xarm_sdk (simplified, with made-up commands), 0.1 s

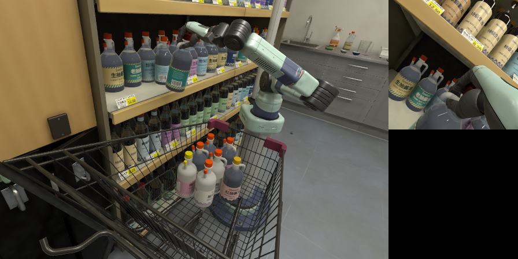R 217 -511 1159, -45 -54 -71, -45 -55 70, 0, tips 16 42 123, 21 53 126, 4 59 123, -13 63 121, -28 58 108. Camera 1114 -529 1311, -85 10 -51, 6 99 9
arm.set_servo_cartesian([217.5, -511.3, 1159.0, 135.5, 0.2, -39.8])
arm.set_gripper_position(0)
arm.move_thumb(15.8, 41.9, 123.2)
arm.move_index(21.0, 53.0, 125.7)
arm.move_middle(4.2, 59.4, 122.7)
arm.move_ring(-12.6, 63.3, 121.3)
arm.move_little(-28.0, 57.9, 108.4)

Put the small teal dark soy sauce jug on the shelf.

arm.set_servo_cartesian([216.6, -512.9, 1162.3, 135.0, 0.2, -39.8])
arm.move_thumb(12.5, 61.9, 114.2)
arm.move_index(19.5, 38.7, 119.7)
arm.move_middle(4.2, 59.1, 122.2)
arm.move_ring(-12.4, 61.0, 120.7)
arm.move_little(-22.9, 59.0, 108.2)
